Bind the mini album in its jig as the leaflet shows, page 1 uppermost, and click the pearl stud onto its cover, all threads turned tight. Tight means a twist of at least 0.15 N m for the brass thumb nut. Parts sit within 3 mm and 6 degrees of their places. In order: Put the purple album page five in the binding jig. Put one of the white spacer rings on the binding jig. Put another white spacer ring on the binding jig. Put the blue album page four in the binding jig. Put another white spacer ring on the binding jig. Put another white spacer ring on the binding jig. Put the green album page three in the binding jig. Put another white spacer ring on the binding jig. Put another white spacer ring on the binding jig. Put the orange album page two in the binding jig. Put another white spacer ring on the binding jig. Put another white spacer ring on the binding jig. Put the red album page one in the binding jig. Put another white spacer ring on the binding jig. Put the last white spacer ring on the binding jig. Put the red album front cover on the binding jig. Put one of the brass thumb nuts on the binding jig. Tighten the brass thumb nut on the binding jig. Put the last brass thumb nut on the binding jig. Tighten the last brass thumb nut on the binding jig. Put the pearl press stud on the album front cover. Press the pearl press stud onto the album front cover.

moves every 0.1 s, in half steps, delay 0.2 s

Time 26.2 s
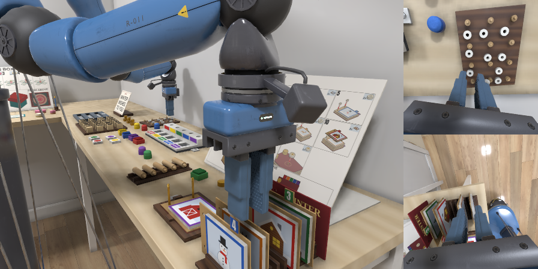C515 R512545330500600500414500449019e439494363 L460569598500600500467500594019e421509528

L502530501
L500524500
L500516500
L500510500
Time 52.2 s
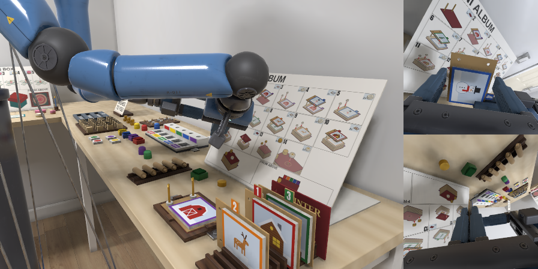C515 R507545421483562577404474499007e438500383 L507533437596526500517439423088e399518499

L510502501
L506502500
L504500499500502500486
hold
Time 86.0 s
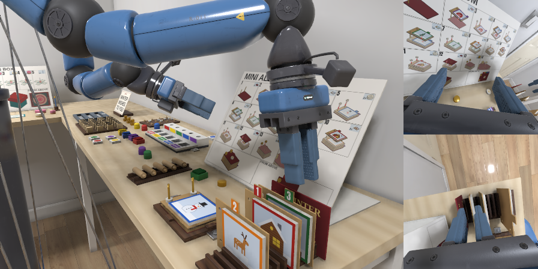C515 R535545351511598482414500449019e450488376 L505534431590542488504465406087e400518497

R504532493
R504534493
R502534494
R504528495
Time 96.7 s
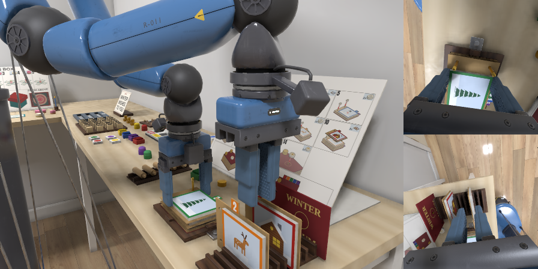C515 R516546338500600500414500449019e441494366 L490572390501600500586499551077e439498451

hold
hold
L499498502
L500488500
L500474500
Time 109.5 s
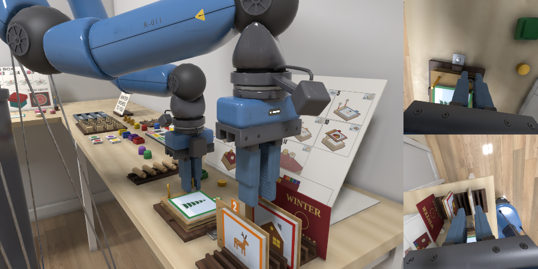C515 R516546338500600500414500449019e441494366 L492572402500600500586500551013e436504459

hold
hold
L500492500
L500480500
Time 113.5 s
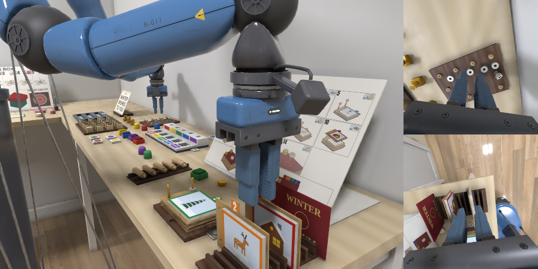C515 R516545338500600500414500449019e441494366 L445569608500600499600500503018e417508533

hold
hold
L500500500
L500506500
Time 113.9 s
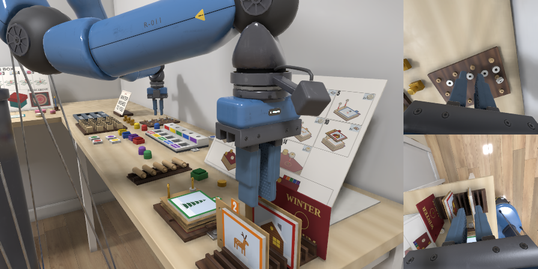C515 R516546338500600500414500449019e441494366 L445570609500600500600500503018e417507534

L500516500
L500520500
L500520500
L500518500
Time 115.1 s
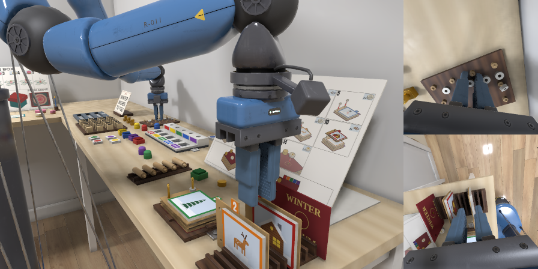C515 R516546338500600500414500449019e441494366 L445577609500600500600500503014e418507535

L498480499
L501462488500498500500
L506444471499494502500
L512444439499492502500
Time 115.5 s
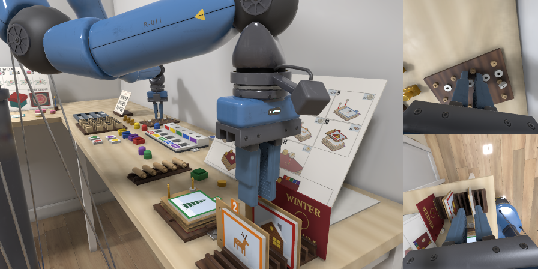C515 R516546338500600500414500449019e441494366 L445574609500600500600500503014e418507535

L519456406499490502500
L524474382499490502500
L525486372499492502500
L525494372498492501500
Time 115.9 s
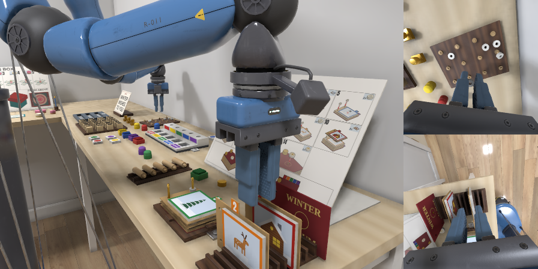C515 R516545338500600500414500449019e441494366 L449563593499600500600501509014e416512524

L525498372498492501500
L522500373498494501500
L523500371498494501500
L525498372498492499500
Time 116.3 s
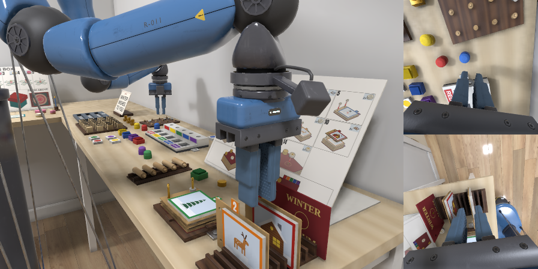C515 R516546338500600500414500449019e441494366 L454561565497600500599502515014e410517504

L525496372500492500500
L523496371500492500500
L523498371498492499500
L522498373496492499500
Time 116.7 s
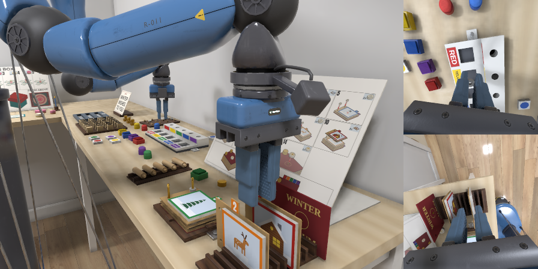C515 R516546338500600500414500449019e441494366 L460560537497600501598503520014e399518492

L520496373498492499500
L520496373498492499500
L521498371498492499500
L519500370498492499500
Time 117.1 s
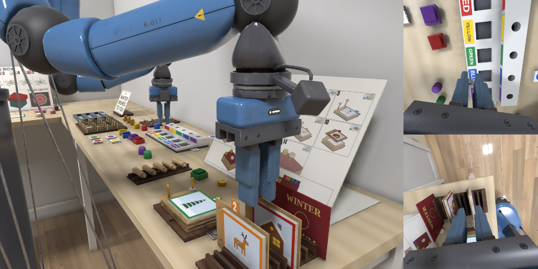C515 R516546338500600500414500449019e441494366 L464559509497600500596503526014e390517491

L519500370498492499500
L519500370498492499500
L519500370498492499500
L517500370496492499500
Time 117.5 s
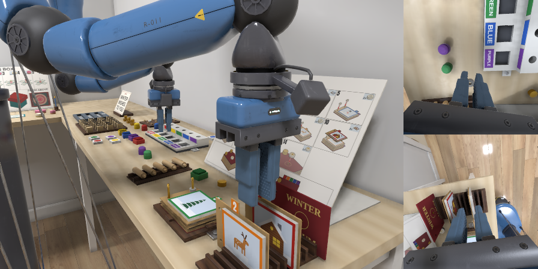C515 R516546338500600500414500449019e441494366 L468559481497600501595502532014e392517496

L517500370496492499500
L517500370498492499500
L517498370498492499500
L518498368499492498500
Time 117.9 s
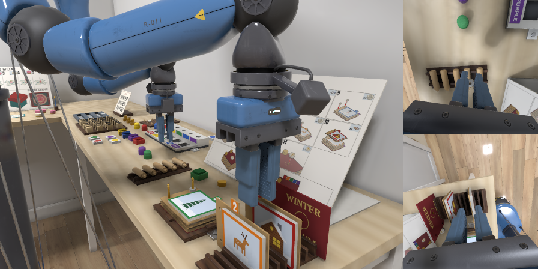C515 R516546338500600500414500449019e441494366 L472559452498600500593502537014e405518493

L520498368499492498500
L519498370498492499500
L517498370498492499500
L517500372498492499500
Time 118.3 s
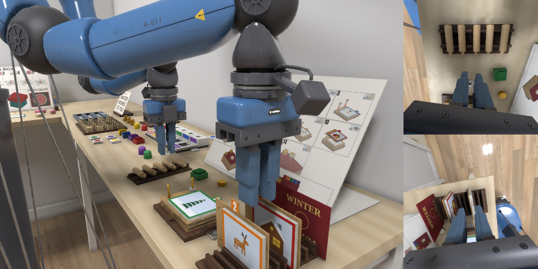C515 R516546338500600500414500449019e441494366 L476559424499600500590501543014e418516480

L517504376498490499500
L513506404499490498500
L507508446499492498500
L502508478
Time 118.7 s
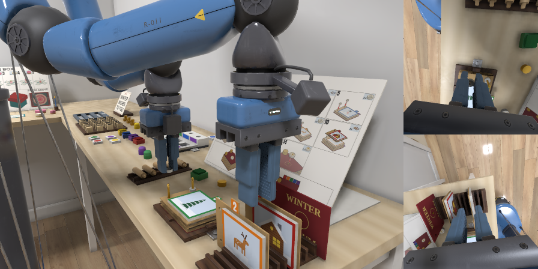C515 R516546338500600500414500449019e441494366 L480560397499600500587500549014e429508461

hold
hold
L500500500500500500500
hold
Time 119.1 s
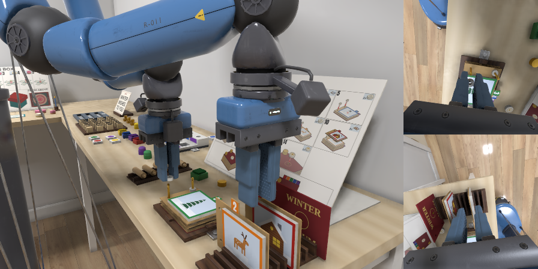C515 R516546338500600500414500449019e441494366 L481561392500600500586500551014e432504456

hold
hold
L496502505
L493506510
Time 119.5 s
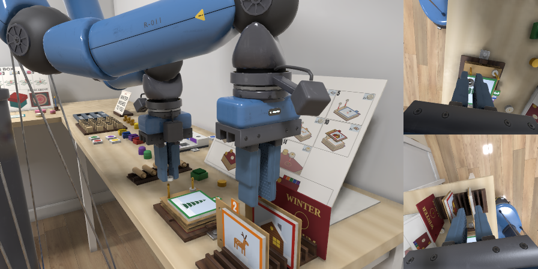C515 R516546338500600500414500449019e441494366 L481561392500600500586500551014e432504456

L493508510
L496508507
L499508504
L499508502
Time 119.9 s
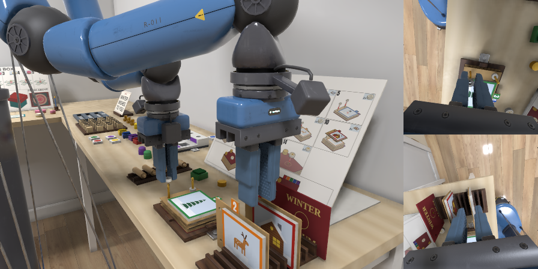C515 R516545338500600500414500449019e441494366 L479562394500600500586500551014e431505457

L500508500
L500510500
L500520500
L498530501
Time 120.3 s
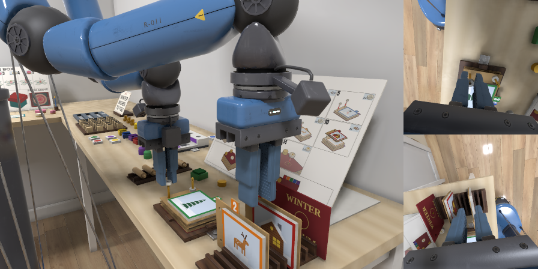C515 R516546338500600500414500449019e441494366 L479564394500600500586500551014e431506458

L500530500
L500526500
L500514500
hold
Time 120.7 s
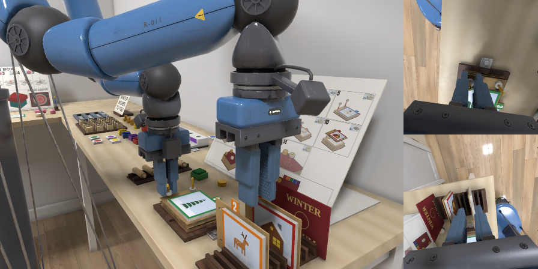C515 R516546338500600500414500449019e441494366 L479571394500600500586500551014e431505458

hold
R499512502 L498498501500500500504
R500524500500502500500
R500532500 L500500500
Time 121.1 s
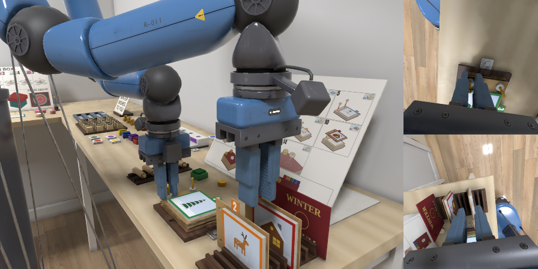C515 R516546338500600500414500449019e441494366 L479572394500600500586500551014e431505457

R500534500
R500536500
R500534500
R500530500
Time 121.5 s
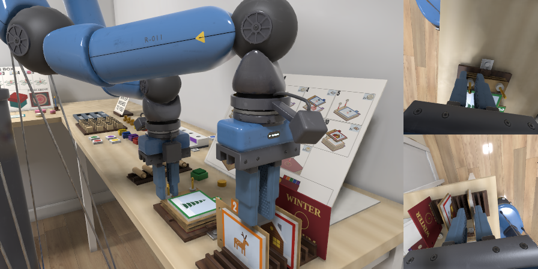C515 R516553338500600500414500449019e441494366 L479572394500600500586500551018e431505457

R499526502
R500518500
R500512500500500500488
hold
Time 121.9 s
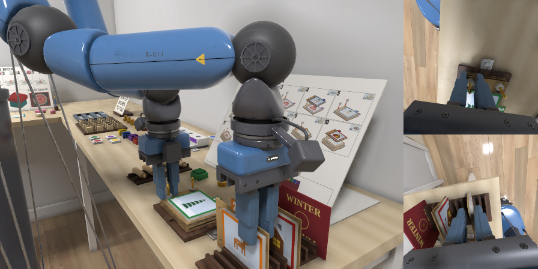C515 R516560338500600500414500449019e442494366 L479572394500600500586500551018e431505457

hold
hold
hold
hold
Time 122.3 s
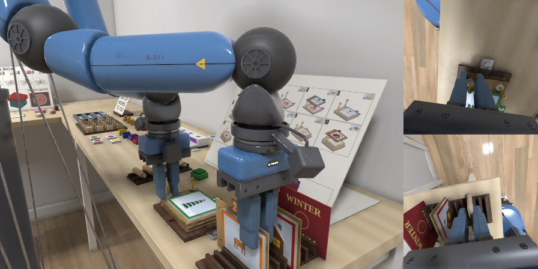C515 R516561338500600500414500449008e442493366 L479572394500600500586500551018e431505457

L500498500
R500494500500500500497 L500486500
R500488500 L500472500
R499478502 L501452502502508494500
R499470502 L505440510506518487500
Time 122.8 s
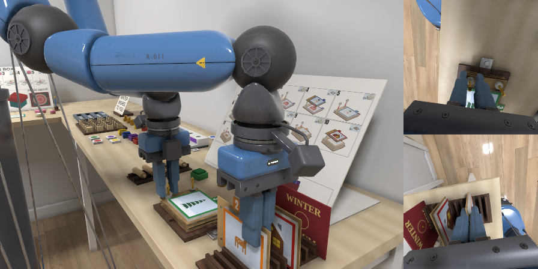C515 R516560338500600500414500449007e442493366 L479570394500600500586500551018e431505458

R500458500 L514444529512530479500
R498444499 L521456550517542472540
R498426499 L528464562518546468540
R499416502 L530466567520546466540
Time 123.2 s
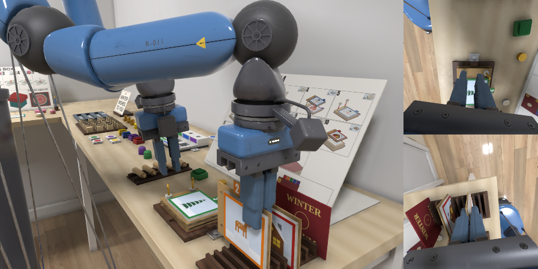C515 R516553338500600500414500449007e441494366 L482558399513599505593486535018e428507459

R498418506504504501500 L530464567522546467540
R495434517512510503500 L529464565522546467540
R486480548521520506500 L528466560524544467536
R477526581529528508500 L529466558526544468500
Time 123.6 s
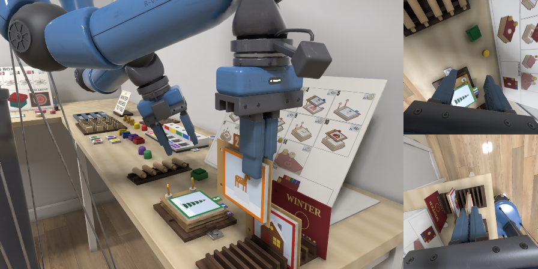C515 R516535339500600502413501452007e442493366 L488550413540591510592460497059e420513469

R474552605532528513500 L530464561526544468500
R474554617530528517500 L530464563526542468500
R478542627531528522500 L527462564528542467500
R484528633534528525500 L526462562528542467500
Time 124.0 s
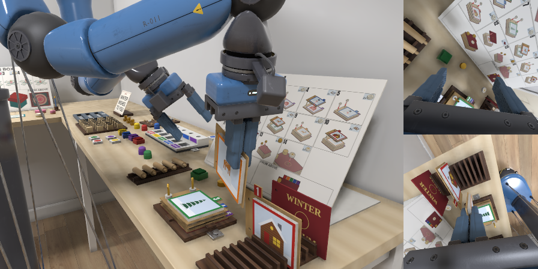C515 R511541358494597524405502470007e440496368 L495542426564577508572444459088e412517482

R488514634535528529500 L527470550528540469500
R489504636536528533500 L529480538527536472500
R491498637536528535500 L525492520521524479500
R492494635533526537500 L517502505512514487500
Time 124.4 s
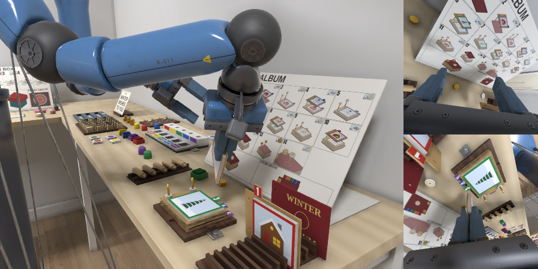C515 R507546387483585549401486490007e439498375 L501535439581558499540443429088e401518495

R492490629531524538500 L508504500
R490488620529522536500
R490490591521516527500
R494492557513510518500
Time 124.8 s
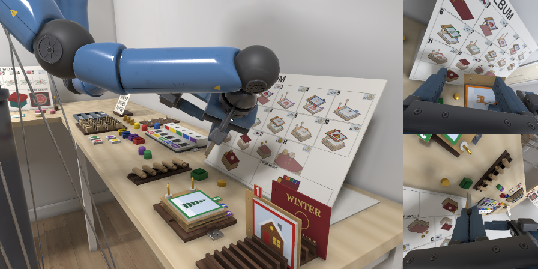C515 R505545416474564572409460503007e442497381 L504535440586551495528446421088e398518499

R499496525508506509500
R500498506
hold
hold
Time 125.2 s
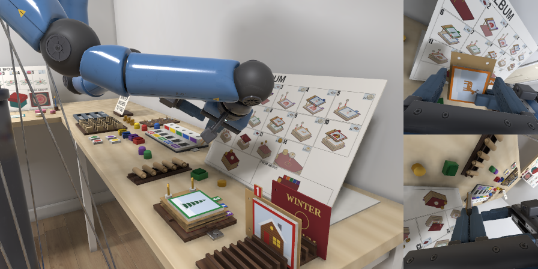C515 R504544427472554579414448505007e443496385 L504535441586551495528446421088e398518499

L506502500
L515506500
L515506500500502500500
L513506500
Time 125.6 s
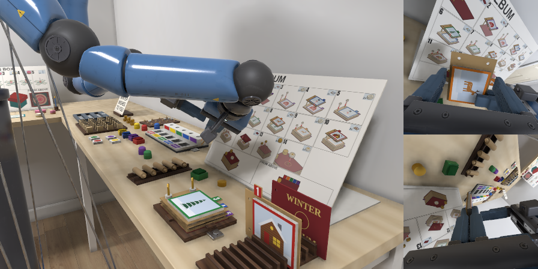C515 R504544427472554579414449505007e442496385 L505535440586552496529446421088e398518498

R500500500 L511508499
L508506500
L506502500
L504502499500500500486
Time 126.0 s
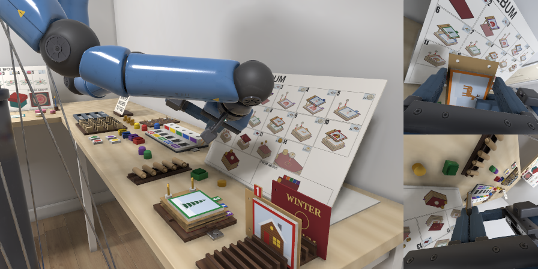C515 R504544427472554579414449505007e442496385 L508537440586552495528446421088e400518497

hold
hold
hold
hold
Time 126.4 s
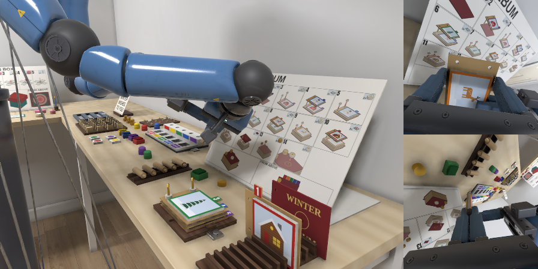C515 R504544427472554579414449505007e442496385 L509537440586552495528446421088e400518496

hold
R500500500500500500517
hold
hold
hold
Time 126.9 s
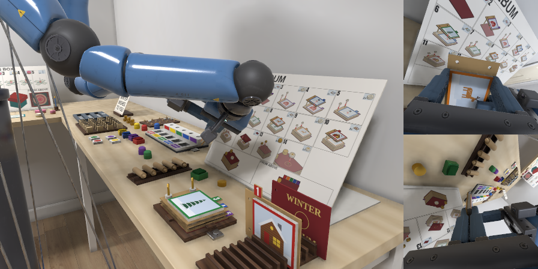C515 R504544427472554579414449505007e443496385 L509537440586552495528446421077e400518496

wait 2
R501498498 L499500502
R503492490 L495506509
R506486479499500498500 L493512517498498501500
R515476456494496492500 L487520515489486509500
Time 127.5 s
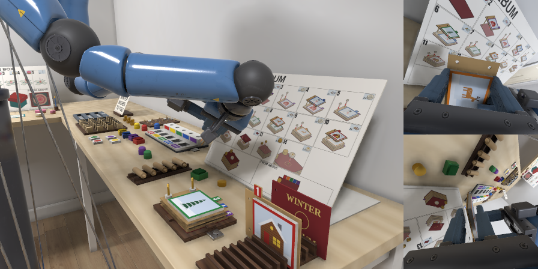C515 R504544427472554579414449505024e443496385 L509537440586552495528446421077e400518496

R522472431486490483500 L484526504479474521500
R524484409477484472500 L484526475475468528500
R524502397471478464500 L485522446473464530500
R526508391467476463500 L483520428473460530500
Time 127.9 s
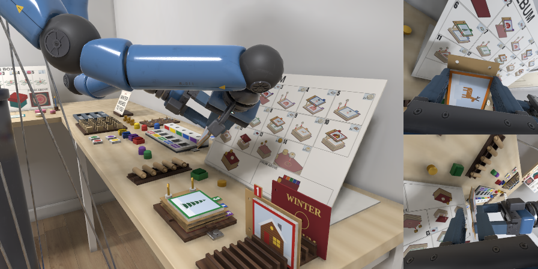C515 R507539418473560575411455504024e445494382 L507542443581558499540442429077e400518497

R525508386465474463500 L483520422475460530500
R523506386464474465500 L482520426475460530500
R520504387464474467500 L481520430475460530500
R518502387462472466500 L481520430477460531500
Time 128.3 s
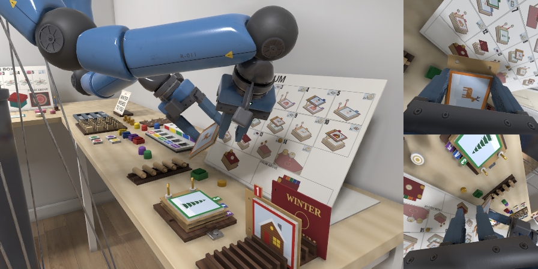C515 R513540394482582554402481495024e445493377 L503547429565575507570443458077e412517483

R518500387461472468500 L481518430478458531500
R520498389463472470500 L479518427478458531500
R519498397464474473500 L480518425480458532500
R512500422471480479500 L481516422480456532500
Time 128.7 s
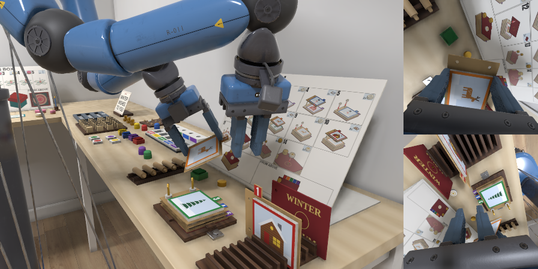C515 R518541368496596526403502477024e443494373 L499551413543590510590457493077e424512468

R508500452481488488500 L481516422481456530500
R505500476 L480518432483458528500
L484518447486462527500
L491516468488472521500
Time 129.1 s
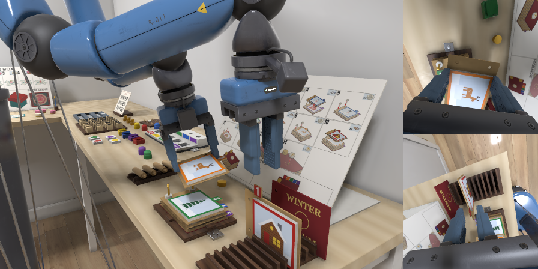C515 R521540351509599506409510461024e440496371 L495556395518598506594481529077e434502454

L496514486492482514500
hold
L499500502498498501500
hold
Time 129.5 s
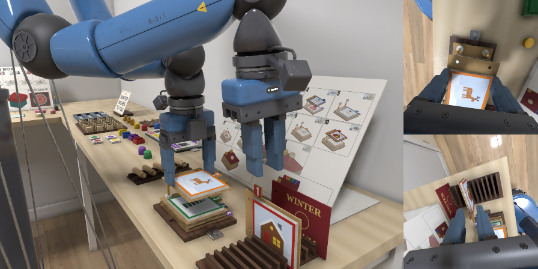C515 R521540350509599505409510460024e440496370 L492559387501600501586499551077e441496448

L498500499500500500500
hold
hold
L496504507
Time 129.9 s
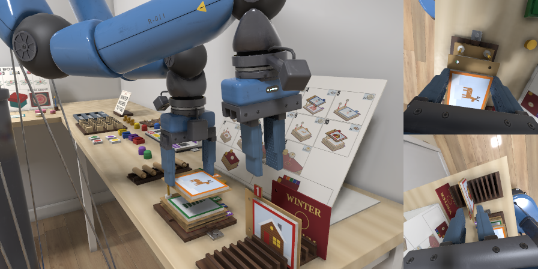C515 R521540350509599505409510461024e440496370 L492560387500600500586500551077e441496449

L491508516
L491512518
L493510510
L496510505
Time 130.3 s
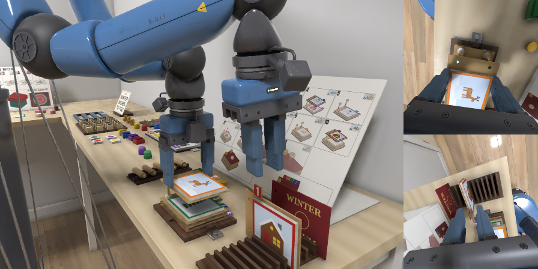C515 R521540350509599505409510461024e440496370 L491561389500600500586500551077e440498450

L498508501
L500508500
L500510500
L500520500
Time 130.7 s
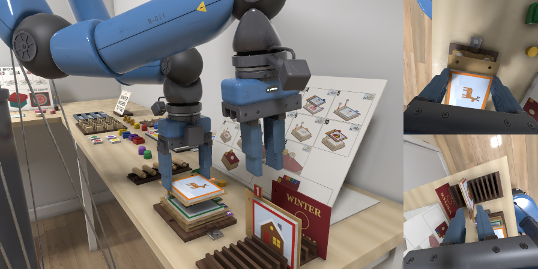C515 R521540350509599505409510461024e440496370 L490563391500600500586500551077e439499452

L500528500
L499518502
hold
L498500499
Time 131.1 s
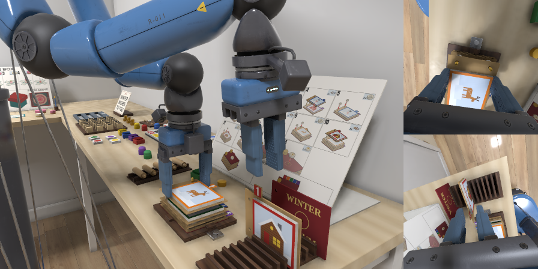C515 R521540350509599505409510461024e440496370 L490568390500600500586500551077e439498451

hold
hold
hold
L500502500
